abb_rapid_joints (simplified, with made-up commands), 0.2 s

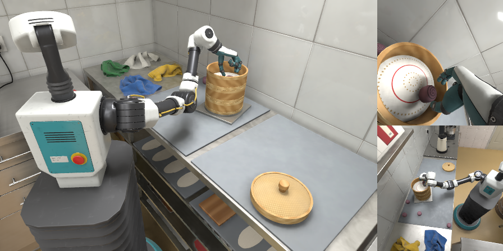R joints 63 34 72 -26 -110 26, 460 -607 258, -19 -21 -96, 31 -94 14, 53, tips 15 13 125, 24 81 126, 7 81 125, -10 40 66, -22 40 58. Torso joints 378. Base. Camera -687 -331 759, 81 -5 -58, -6 -100 1
MoveAbsJ [63.0,34.2,72.1,-25.9,-109.7,25.6], v10, fine, tool0;
g_MoveTo 53.1;
Set_thumb [15.3,12.5,124.6];
Set_index [23.9,80.7,125.6];
Set_middle [6.8,80.5,125.1];
Set_ring [-10.2,40.4,65.8];
Set_little [-21.7,40.5,58.1];
Set_torso [378.1];
Set_base [0.0,0.0,0.0];

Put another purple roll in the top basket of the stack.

MoveAbsJ [68.4,31.4,68.7,-28.5,-108.4,21.8], v150, fine, tool0;
g_MoveTo 53.2;
Set_thumb [15.2,12.6,124.6];
Set_index [23.9,81.8,125.6];
Set_middle [6.7,80.9,125.8];
Set_ring [-10.3,40.5,66.0];
Set_little [-21.6,39.5,59.1];
Set_base [0.1,0.1,0.0];
